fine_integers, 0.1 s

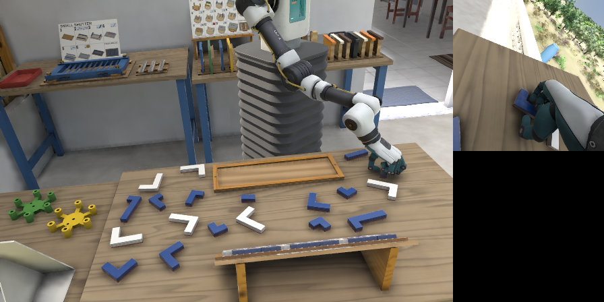R 618 -122 822, -1 0 -100, 88 48 0, 19, tips 17 23 106, 17 71 108, 6 44 74, -10 40 66, -22 39 60. Base. Camera 1148 -1052 1536, -73 45 -52, 56 82 -8
61850,-12203,82177,-15987,-26981,28,1929,1681,2309,10636,1672,7110,10761,601,4365,7418,-992,3995,6610,-2157,3873,5971,0,0,0

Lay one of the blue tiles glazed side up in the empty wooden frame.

61850,-12180,81986,-15988,-26982,33,1908,1631,2306,10636,1624,7117,10760,599,4428,7392,-999,3998,6611,-2137,3872,5983,1,-3,2
